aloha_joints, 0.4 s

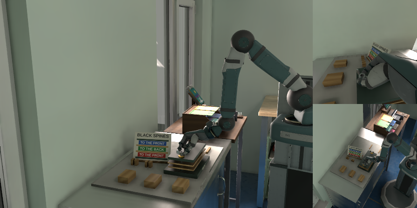R joints 67 41 136 -54 55, 288 -444 121, 64 -25 -72, -31 -95 6, 6, tips 17 32 125, 15 61 126, 7 45 64. Torso joints 792. Base. Camera 1536 215 667, -82 -52 -22, -53 85 -2
[1.169, 0.713, 2.378, -0.947, 0.961, 0.06, 0.017, 0.032, 0.125, 0.015, 0.061, 0.126, 0.007, 0.045, 0.064, 0.792, 0.000, 0.000, 0.000]

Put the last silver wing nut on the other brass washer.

[1.169, 0.715, 2.378, -0.946, 0.961, 0.19, 0.017, 0.021, 0.125, 0.015, 0.073, 0.126, 0.007, 0.045, 0.065, 0.792, 0.000, 0.000, 0.000]
